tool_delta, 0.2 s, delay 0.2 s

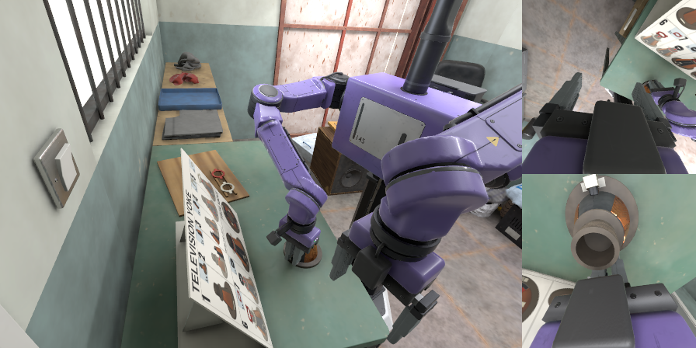R 129 606 474, 0 100 0, 76 0 -65, 14. L 174 357 214, 0 100 0, -54 0 84, 94. Base. Camera 638, 4 58 81, 100 -7 0

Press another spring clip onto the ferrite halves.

R501500503500500500486 L500500500 B500500500
